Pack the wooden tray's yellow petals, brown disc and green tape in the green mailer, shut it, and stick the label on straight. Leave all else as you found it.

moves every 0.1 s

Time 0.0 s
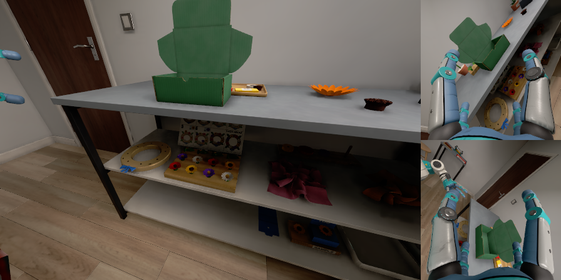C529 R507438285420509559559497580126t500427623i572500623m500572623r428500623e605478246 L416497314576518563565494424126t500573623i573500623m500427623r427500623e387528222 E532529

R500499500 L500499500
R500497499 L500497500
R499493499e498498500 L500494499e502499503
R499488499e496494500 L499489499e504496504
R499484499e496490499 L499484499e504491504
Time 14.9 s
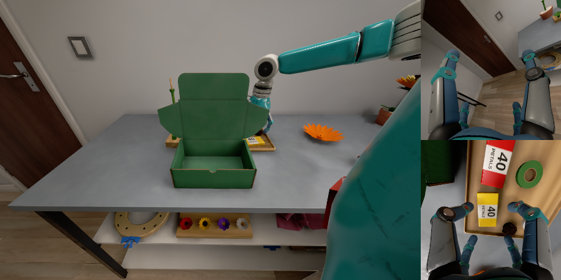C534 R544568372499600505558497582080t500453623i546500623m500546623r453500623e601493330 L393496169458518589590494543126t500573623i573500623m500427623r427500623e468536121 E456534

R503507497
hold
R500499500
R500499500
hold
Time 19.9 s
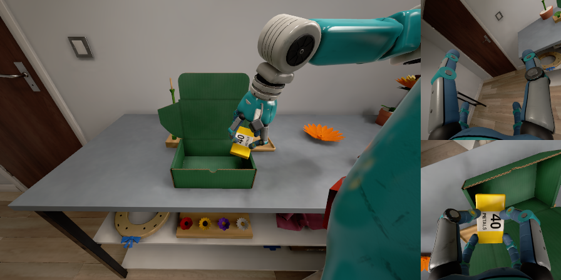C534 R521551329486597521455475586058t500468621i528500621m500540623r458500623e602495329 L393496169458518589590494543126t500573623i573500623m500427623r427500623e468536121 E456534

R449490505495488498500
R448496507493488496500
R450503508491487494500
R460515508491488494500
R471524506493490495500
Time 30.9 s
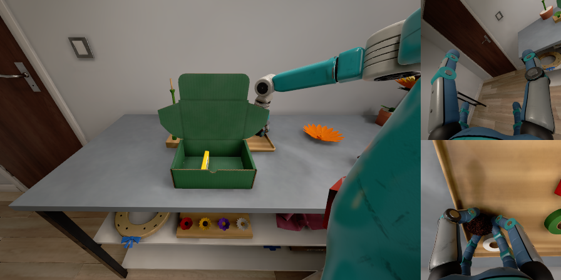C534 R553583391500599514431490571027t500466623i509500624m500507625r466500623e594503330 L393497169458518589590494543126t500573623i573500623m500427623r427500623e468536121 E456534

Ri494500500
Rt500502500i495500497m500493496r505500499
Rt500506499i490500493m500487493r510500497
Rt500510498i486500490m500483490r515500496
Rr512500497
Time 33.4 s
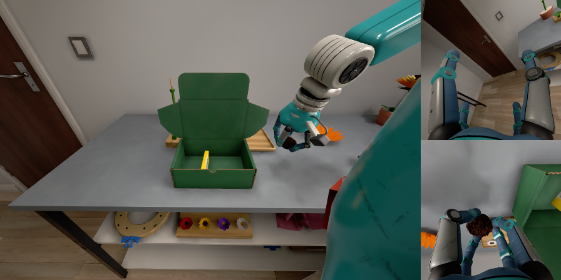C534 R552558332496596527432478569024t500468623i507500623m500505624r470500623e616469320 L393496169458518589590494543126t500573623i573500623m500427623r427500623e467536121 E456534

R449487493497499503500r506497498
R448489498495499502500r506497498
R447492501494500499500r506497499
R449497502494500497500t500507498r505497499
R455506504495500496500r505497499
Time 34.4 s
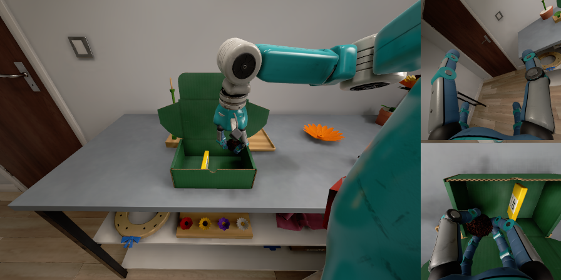C534 R513559332500599514431490572024t500468623i507500623m500505624r470500623e585508332 L393496169458518589590494543126t500573623i573500623m500427623r427500623e467536121 E456534

R500499500r505497499
Rr505497499
R500501500r505497499
R501505499r505497499
R501512499r505497499
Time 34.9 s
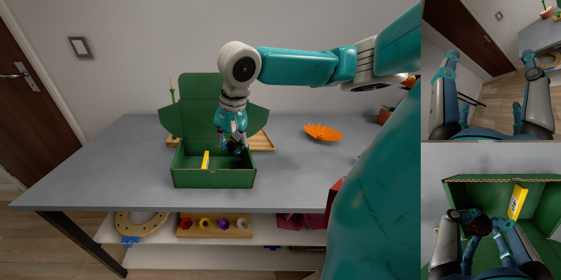C534 R513561332499599514431489572024t500468623i507500623m500505624r470500623e585509332 L393496169458518589590494543126t500573623i573500623m500427623r427500623e468536121 E456534

R501522499r505497499
R501530499r505496499
R500533500r505496499
R500531500r505496499
R500524500r505496499
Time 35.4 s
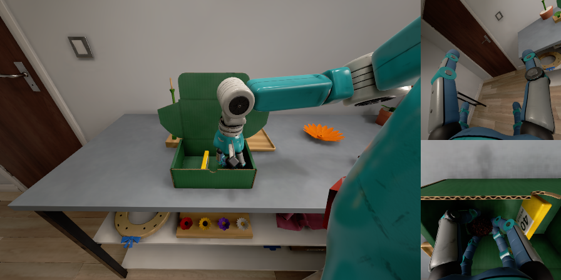C534 R513576331500599514431490572024t500468623i507500623m500505624r470500623e585515327 L393496169458518589590494543126t500573623i573500623m500427623r427500623e468536121 E456534

R500518500r505496499
R500513500r505496499
R500507499t500504499i494500497m500492496r503498499
Rt500501500i499500500m500499500r501500500
Rt500499500i501500500m500501500r499500500
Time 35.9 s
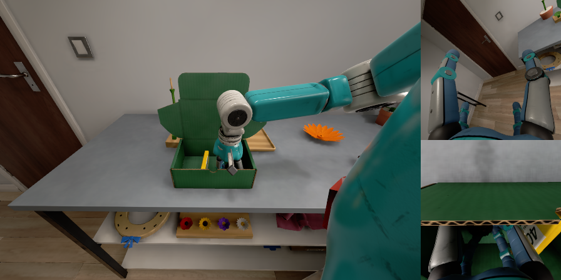C534 R513583331500599514431490572026t500467623i508500624m500506625r469500623e584518326 L393496169458518589590494543126t500573623i573500623m500427623r427500623e468536121 E456534

R500498500t500497500i502500500m500502500r497500500
Rt500496500i503500499m500503499r496500500
Rt500494500i508500499m500508499r494500500
Rt500486500i524500499m500523499r486500500
Rt500486500i532500500m500533499r486500500
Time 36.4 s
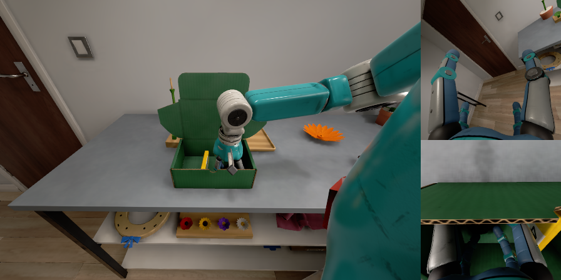C534 R513583331499599514431490572050t500456623i522500623m500519624r459500623e584518326 L393496169458518589590494543126t500573623i573500623m500427623r427500623e468536121 E456534

Rt500492500r491500500
Rt500499500m500518499r499500500
Rt500504500r504500500
R501495500t500506500r504500500
R501490500
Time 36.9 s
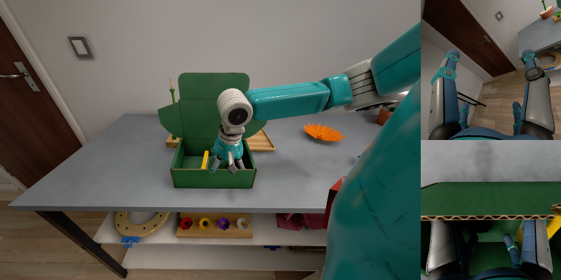C534 R513582331499599514431490572073t500456623i543500623m500542623r457500623e585518326 L393496169458518589590494543126t500573623i573500623m500427623r427500623e468536121 E456534

R497487500
R492486500
R487489500
R484494500
R483496500
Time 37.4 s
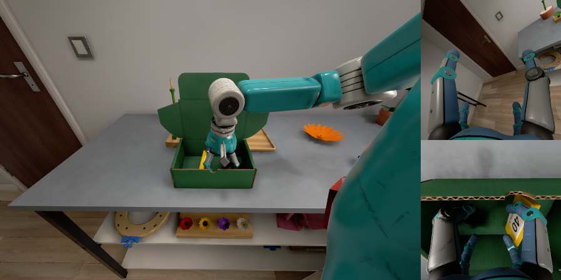C534 R507577332499599514431489572072t500457623i543500623m500543623r457500623e580518328 L393496169458518589590494543126t500573623i573500623m500427623r427500623e468536121 E456534

R483496500
R486490500
R491480500
R496471500
R499466500e497485510
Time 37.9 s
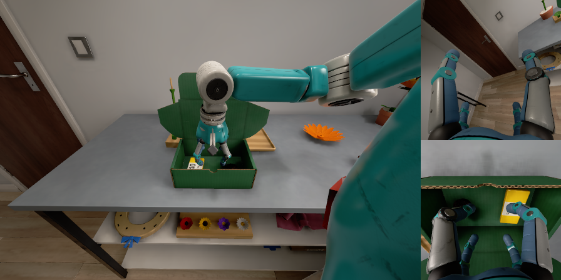C534 R501567332499599514431489572072t500457623i543500623m500543623r457500623e574517330 L393496169458518589590494543126t500573623i573500623m500427623r427500623e468536121 E456534

R500470500
R500479500
R501489500
hold
R500498499
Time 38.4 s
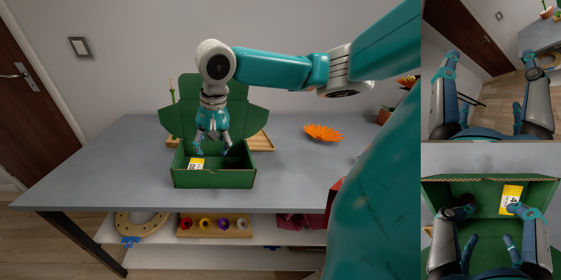C534 R502560332499599514431489572072t500457623i543500623m500543623r457500623e573513333 L393496169458518589590494543126t500573623i573500623m500427623r427500623e468536121 E456534

hold
hold
R500495500
R500489500
R501477500501500502500
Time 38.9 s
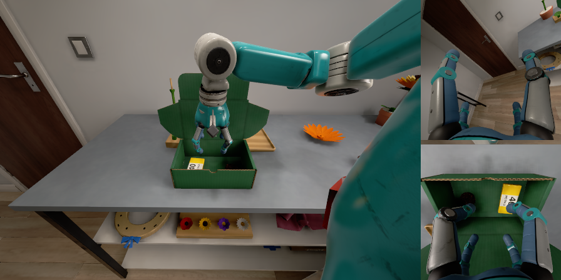C534 R501556332499599514431489572072t500457623i543500623m500543623r457500623e573512334 L393496169458518589590494543126t500573623i573500623m500427623r427500623e468536121 E456534

R501464500501499504500e504478511
R502453500502499506500e507469514
R504448500504500508500i499500500e511470511
R505447500504500509500
R506446501504499508500e513464508
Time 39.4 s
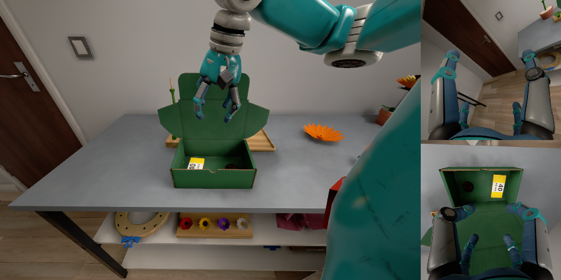C534 R503530332485597520433475570072t500457623i542500623m500543623r457500623e578498339 L393496169458518589590494543126t500573623i573500623m500427623r427500623e468536121 E456534

R507446503503499506500e512457508
R508447504502500503500t500501500m500499500r501500500e509458506
R511448506501500500500e508458503
R513448509501500499500e513453500
R516454516502501498500e516458495
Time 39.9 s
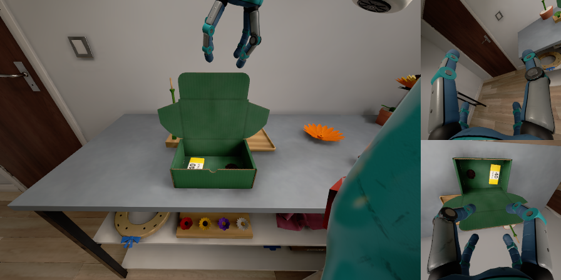C534 R509501336482595524433470568071t500458623i542500623m500542623r458500623e584473341 L393496169458518589590494543126t500573623i573500623m500427623r427500623e468536121 E456534

R520460526502501498500e518471491
R521474536502501498500e521482489
R521492544503501497500e522488488
R518506547503500497500e517495490
R514517547503500498500
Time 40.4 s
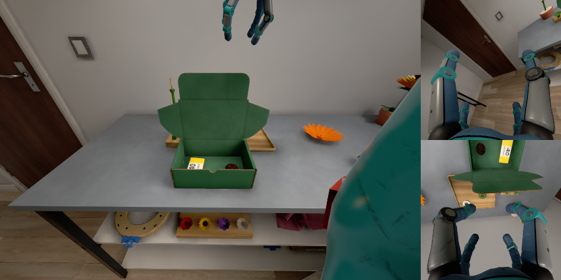C534 R519495357487595528433471568071t500458623i542500623m500542623r458500623e595463336 L393496169458518589590494543126t500573623i573500623m500427623r427500623e468536121 E456534

R511525545503501499500
R510530543503501499500t500501500i499500500r501500500
R508532541503500499500t500503500i495500500m500496500r505500500
R506534539503500499500t500501500i499500500m500499500r501500500
R504537536
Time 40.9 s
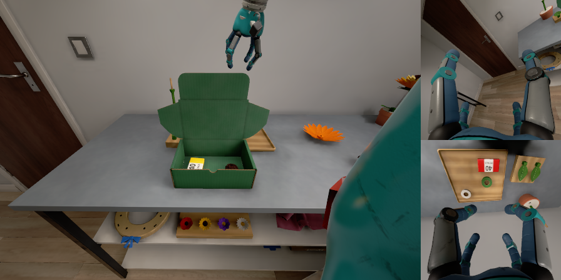C534 R524513381489594532433469567067t500460623i540500623m500540623r460500623e597470335 L393496169458518589590494543126t500573623i573500623m500427623r427500623e468536121 E456534

R502540533502500499500
R499544527
R496547519
R495550510498500499500
R494551503494500498500
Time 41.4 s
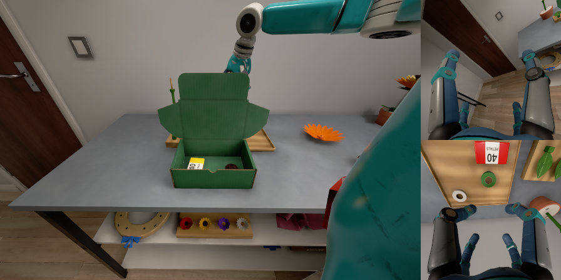C534 R523539392491595531432472567068t500459623i541500623m500541623r459500623e591484338 L393496169458518589590494543126t500573623i573500623m500427623r427500623e468536121 E456534

R494550499490501497500
R495551498486500496500
R497549499486500496500
R499546499488500496500
R499535499492500498500
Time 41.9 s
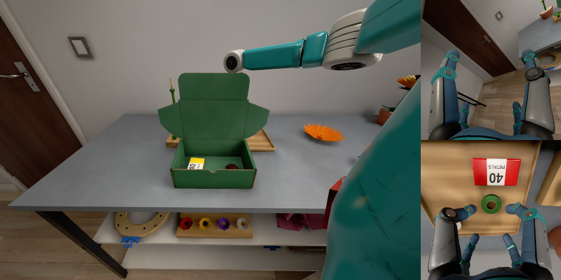C534 R521567390498600507431493572068t500459623i541500623m500541623r459500623e577499339 L393496169458518589590494543126t500573623i573500623m500427623r427500623e468536121 E456534

R499522499496500499500
R500511500498500499500
R501503500
hold
hold
R500498500
